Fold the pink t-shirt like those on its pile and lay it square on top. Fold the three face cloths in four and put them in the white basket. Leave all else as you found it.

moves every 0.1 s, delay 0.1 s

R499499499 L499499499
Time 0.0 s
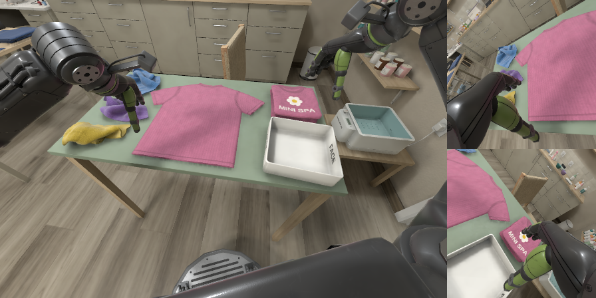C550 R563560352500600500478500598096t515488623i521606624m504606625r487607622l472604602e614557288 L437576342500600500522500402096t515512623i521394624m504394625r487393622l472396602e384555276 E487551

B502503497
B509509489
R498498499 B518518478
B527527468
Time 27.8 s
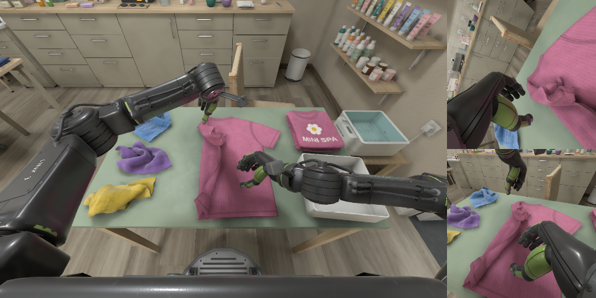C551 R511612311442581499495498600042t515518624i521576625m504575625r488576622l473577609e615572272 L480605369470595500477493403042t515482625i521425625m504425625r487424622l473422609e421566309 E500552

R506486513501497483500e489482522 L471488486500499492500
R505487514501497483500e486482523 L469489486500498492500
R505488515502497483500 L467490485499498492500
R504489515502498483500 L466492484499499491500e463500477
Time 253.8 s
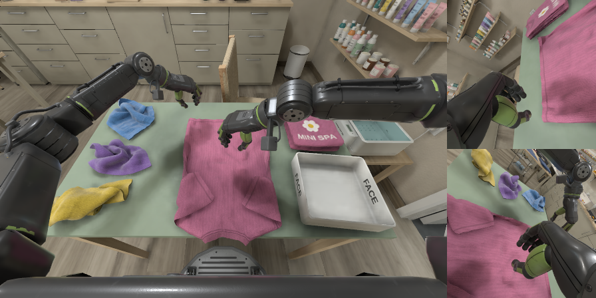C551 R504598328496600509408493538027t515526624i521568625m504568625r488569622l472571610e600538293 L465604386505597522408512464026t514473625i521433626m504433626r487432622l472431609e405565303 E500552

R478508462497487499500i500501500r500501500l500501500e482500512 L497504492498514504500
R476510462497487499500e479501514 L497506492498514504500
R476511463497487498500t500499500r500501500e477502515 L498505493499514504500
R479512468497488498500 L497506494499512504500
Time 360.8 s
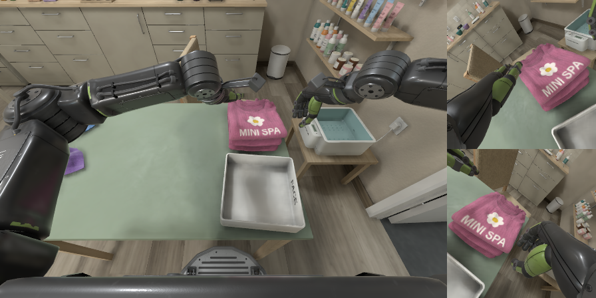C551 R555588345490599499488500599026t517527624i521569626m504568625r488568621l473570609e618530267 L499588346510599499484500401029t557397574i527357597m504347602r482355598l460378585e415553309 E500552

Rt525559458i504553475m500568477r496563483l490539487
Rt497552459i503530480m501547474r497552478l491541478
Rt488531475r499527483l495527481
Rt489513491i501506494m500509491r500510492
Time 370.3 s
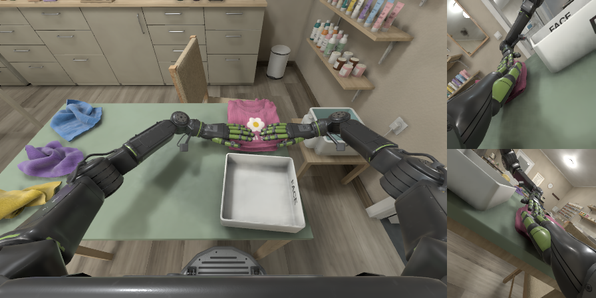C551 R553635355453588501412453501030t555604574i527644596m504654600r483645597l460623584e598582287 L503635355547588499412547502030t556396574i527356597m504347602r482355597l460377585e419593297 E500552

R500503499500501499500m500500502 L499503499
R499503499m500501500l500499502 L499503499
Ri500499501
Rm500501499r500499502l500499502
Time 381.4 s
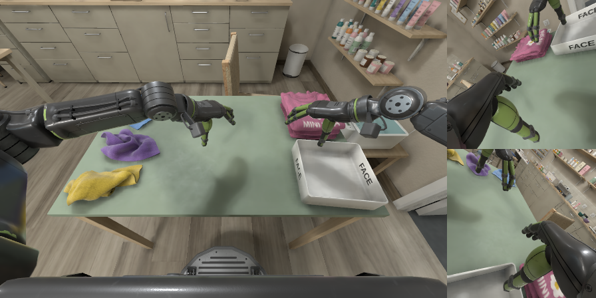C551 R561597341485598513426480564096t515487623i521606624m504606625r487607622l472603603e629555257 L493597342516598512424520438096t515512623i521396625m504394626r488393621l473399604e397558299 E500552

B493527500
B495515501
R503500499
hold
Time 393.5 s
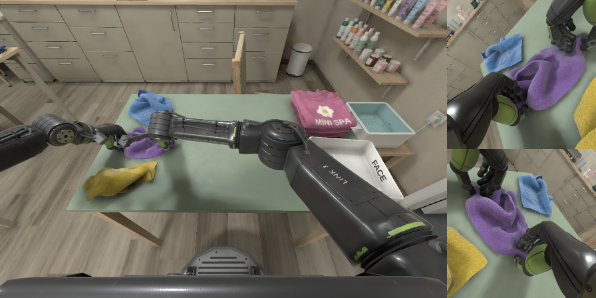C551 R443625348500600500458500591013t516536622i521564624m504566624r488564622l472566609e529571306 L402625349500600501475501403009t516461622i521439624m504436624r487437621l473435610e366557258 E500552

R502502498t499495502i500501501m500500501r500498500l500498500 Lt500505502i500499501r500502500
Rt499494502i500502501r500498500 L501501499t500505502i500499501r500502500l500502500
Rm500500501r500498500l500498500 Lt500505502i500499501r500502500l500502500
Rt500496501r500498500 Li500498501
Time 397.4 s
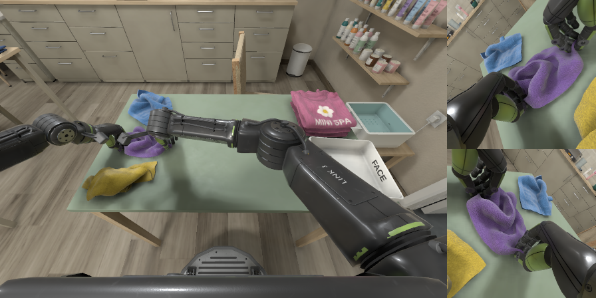C551 R442624349500600499458501591000t517543623i522558625m504557624r488553622l472555609e528571306 L402624349500600500475500403000t517454621i523440626m505448622r487447621l472445610e366557258 E500552

R504477497 L503476498
R503477497500502500500l500499500 L503477498t503477488
R503482498500502500500t502527486m500492497 L502481498499499501500
R502491498 Lm500502500
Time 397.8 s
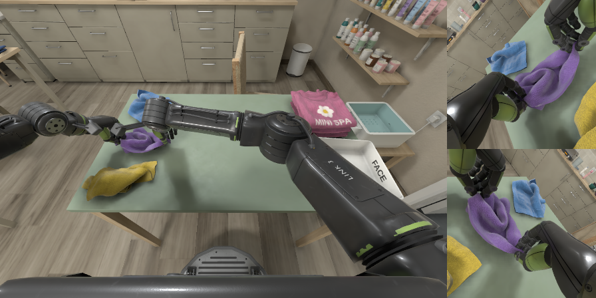C551 R443615348500600499461500592000t517543623i521558625m504556624r488553622l472555609e529567307 L403615348500600500475500403000t516453621i523440626m505450622r487448621l473446610e366555256 E500552

R501497499 L502497500500500500500l500501500
Rt503528485i499481492r500499500 L501499499r500501500
Rl501499500 Lt503477487i497522491m500503499
hold
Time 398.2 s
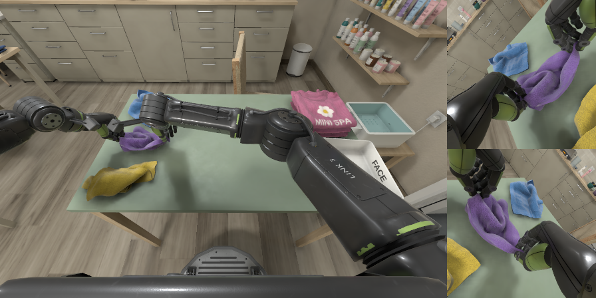C551 R444613348500600499461501592000t517544623i522558626m503556624r488552622l472554609e530566307 L403613348500600500475500403000t516452621i523439626m505450622r487448621l473447610e366555256 E500552

Ri496481492
hold
Rm501494497
Ri497480492
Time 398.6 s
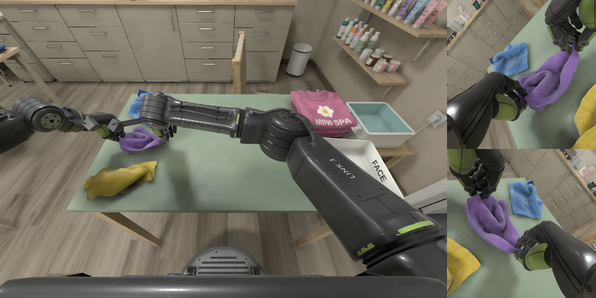C551 R444613348500600499461501592000t518544623i523559626m503554624r488552622l473553609e530566307 L403613348500600500475500403000t517452621i526439626m505451622r487449621l473447609e366555256 E500552

hold
R501495499 L501495499
R501491499501501501500 L501491499501500500500
R502485498502501501500 L501485499502500499500
R504480498502501501500e503486503 L502480499
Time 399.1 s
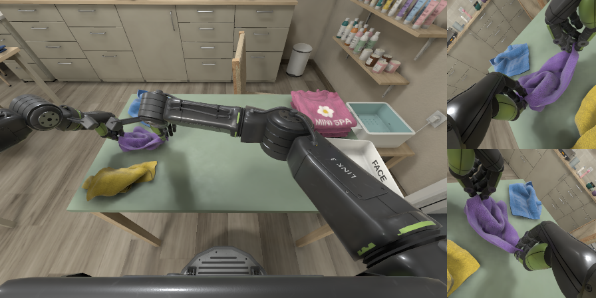C551 R444610348499600500462500593000t517544622i521559626m504554624r488552622l473553609e530565307 L403610348500600500475500403000t517452621i526439626m505451622r487449621l473447609e365554256 E500552

R505474498502501502500e507476505 L502475498502501498500
R506470498503502503500e508475505 L503470498503501498500
R507467497503502503500e507478504 L503467497503500498500
R508464496503501503500e508475504 L504464497503500497500
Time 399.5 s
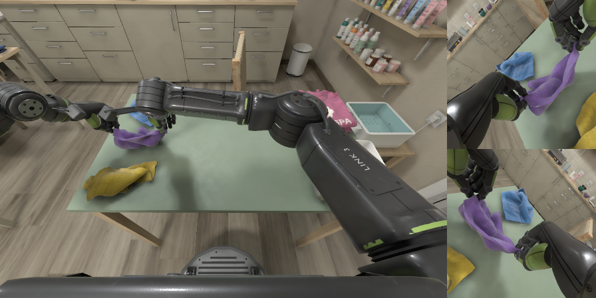C551 R445599347496600504464495593000t517544622i521559626m504554624r488552622l473553609e533557309 L404599348503600504475505403000t517451621i526439626m505451622r487449621l473447609e365553253 E500552

R510463496503502503500e511472502 L505465497503500497500
R511462496502502502500e510472501 L507463497503500498500e499495497
R513462496502501502500e511470500 L509462496503499498500e501493499
R514459496503501503500e514472499 L511459497503499498500e499490501
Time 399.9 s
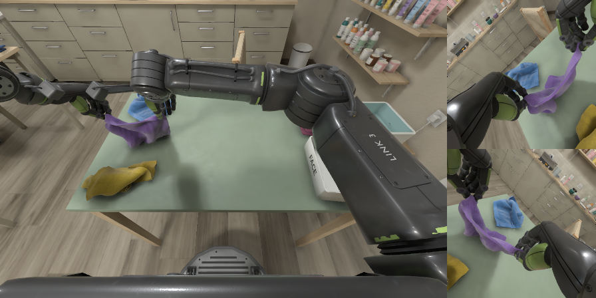C551 R449583346493599508466490594000t517544622i521559626m504554624r488552622l473553609e538546310 L406584347507599509475510404000t517451621i526439626m505451622r487449621l473447609e364551252 E500552

R516463495502502502500e513486500 L514463495502500498500e502494503
R518464495502502502500e515487499 L516463495503500498500
R520472495503501502500e517487499 L517472495503499498500
R521480494502501502500e517494500 L518479494503499498500
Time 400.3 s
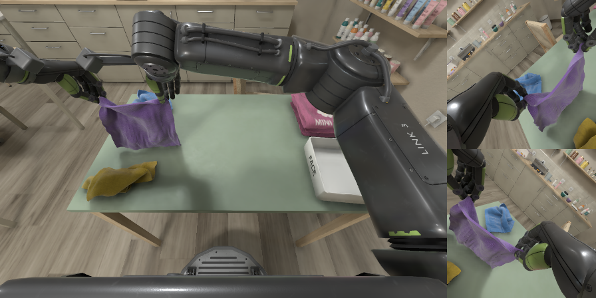C551 R456568345489599513469484594000t517544622i521559626m504554624r488552622l473553609e545536310 L411568345510599513477515404000t517451621i526439626m505451622r487449621l473447609e365548253 E500552

R522486494502502502500e519496500 L520485494
R523492494 L522490494501500499500
R525493493501502501500 L524492494501501499500
R527493493501502501500 L525493494501501499500
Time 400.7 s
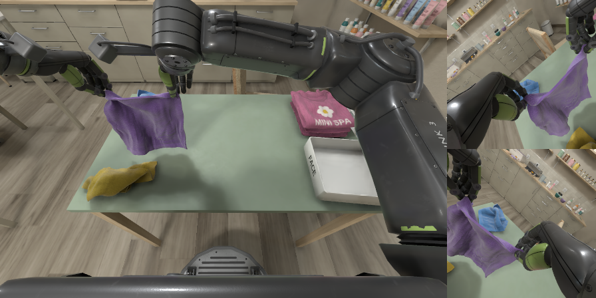C551 R464563343488598516471481594000t517544622i521559626m504554624r488552622l473553609e555534310 L419563343512598516478518404000t517451621i526439626m505451622r487449621l473447609e365547255 E500552

R529493493501502501500 L527493493502500499500
R531494492501502501500 L529494492502500499500
R532495491501502501500 L531495492
R534496492e532498492 L533495492501501499500
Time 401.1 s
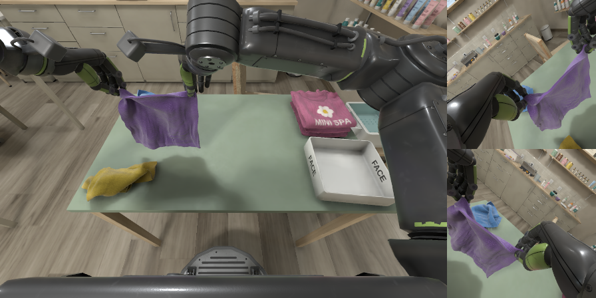C551 R478560340486597518475479594000t517544622i521559626m504554624r488552622l473553609e566534309 L432561340513597518477521405000t517451621i526439626m505451622r487449621l473447609e366546260 E500552

R537496492501502500500 L536495492e507494518
R538495491501502501500 L537496491501501499500e510490520
R539496490501502501500 L539496491
R541497490501502501500 L540496491501501499500
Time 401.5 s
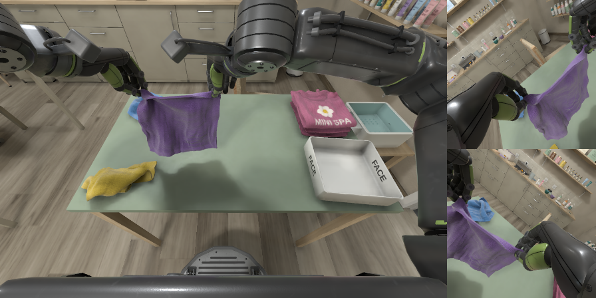C551 R493559336485597520478477595000t517544622i521559626m504554624r488552622l473553609e580534304 L447559337515597519477523405000t517451621i526439626m505451622r487449621l473447609e370543268 E500552

R542498490 L541497491502501499500
R541498490501501500500 L540498491
R536498491501502500500 L536498491
R531499492 L531499492501500500500
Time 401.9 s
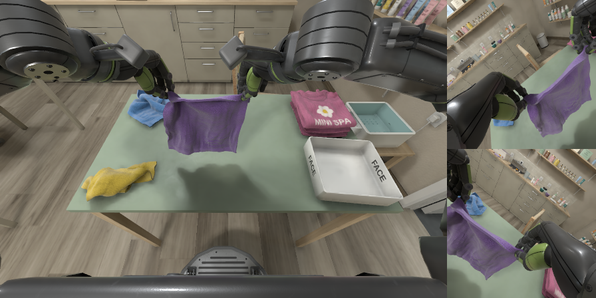C551 R511558332485596523480475595000t517545622i521559626m504554624r488552622l473553609e596537296 L464558333516596521476524406000t517451621i526439626m505451622r487449621l473447609e377539280 E500552

R524499494500501501500 L524499494501500499500
R517499495 L517499496
R510499497 L510499497
hold
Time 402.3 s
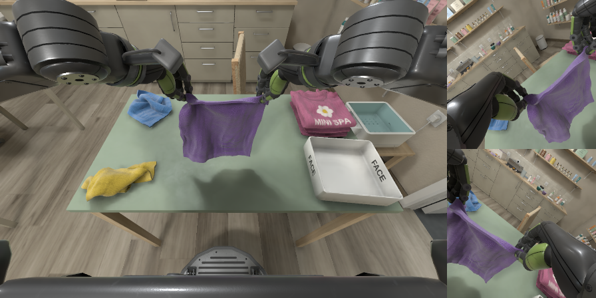C551 R519558330484596523482474595000t517545622i521559626m504554624r488552622l473553609e606539288 L473558331517596522476525406000t517451621i526439626m505451622r487449621l473447609e384537288 E500552

hold
hold
hold
hold
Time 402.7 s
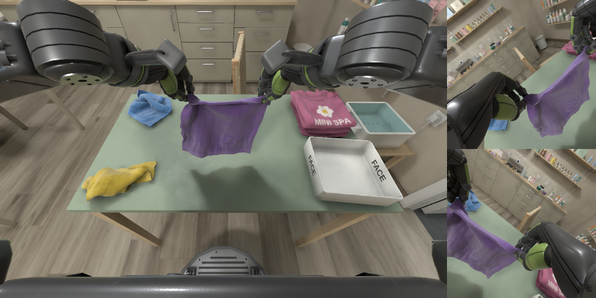C551 R521558330484596523482474595000t517545622i521559626m504554624r488552622l473553609e607540287 L474558331517596522477525406000t517451621i526439626m505451622r487449621l473447609e385537289 E500552

L499499499
R499499499
hold
hold
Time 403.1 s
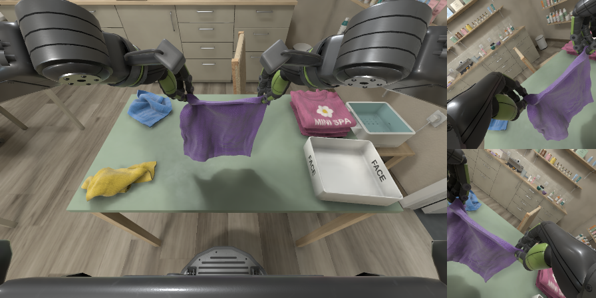C551 R520558330484596523482474595000t517545622i521559626m504554624r488552622l473553609e607540287 L473558331517596522477525406000t517451621i526439626m505451622r487449621l473447609e385537289 E500552

hold
hold
hold
hold
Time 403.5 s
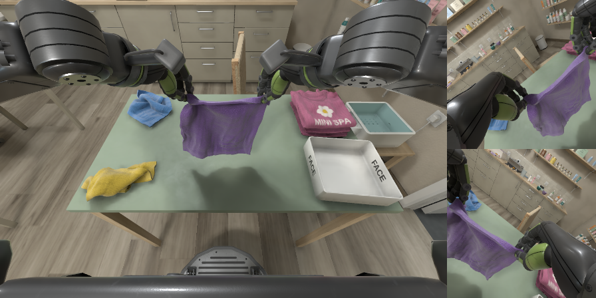C551 R520558330484596523482474595000t517545622i521559626m504554624r488552622l473553609e607540287 L473558331517596522477525406000t517451621i526439626m505451622r487449621l473447609e385537289 E500552

hold
hold
hold
hold
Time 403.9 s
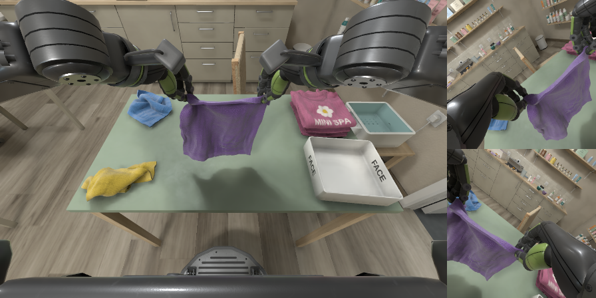C551 R520558330484596523482474595000t517545622i521559626m504554624r488552622l473553609e607540287 L473558331517596522477525406000t517451621i526439626m505451622r487449621l473447609e385537289 E500552

hold
hold
hold
hold
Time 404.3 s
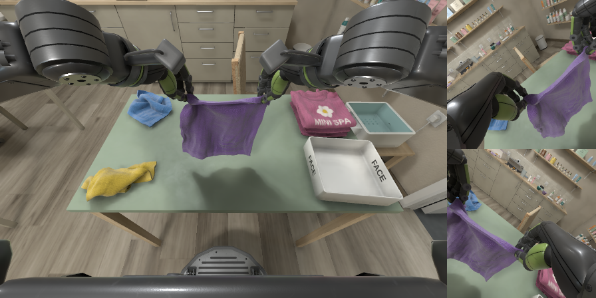C551 R520558330484596523482474595000t517545622i521559626m504554624r488552622l473553609e607540287 L473558331517596522477525406000t517451621i526439626m505451622r487449621l473447609e385537289 E500552

hold
hold
hold
hold
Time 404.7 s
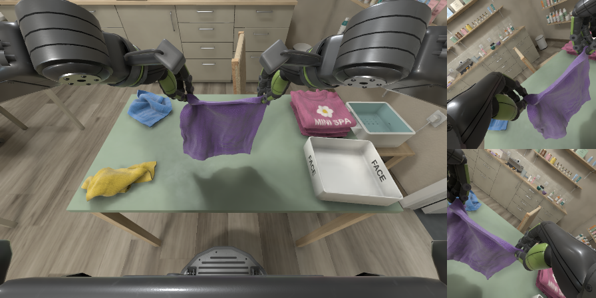C551 R520558330484596523482474595000t517545622i521559626m504554624r488552622l473553609e607540287 L473558331517596522477525406000t517451621i526439626m505451622r487449621l473447609e385537289 E500552

hold
hold
hold
hold
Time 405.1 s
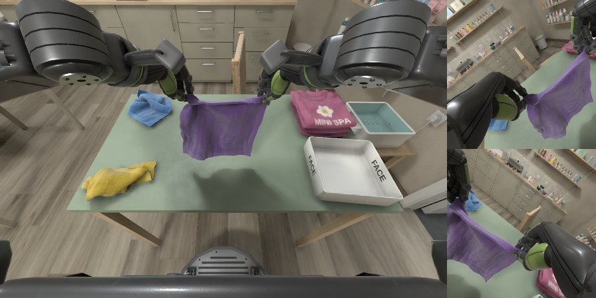C551 R520558330484596523482474595000t517545622i521559626m504554624r488552622l473553609e607540287 L473558331517596522477525406000t517451621i526439626m505451622r487449621l473447609e385537289 E500552

hold
hold
hold
hold
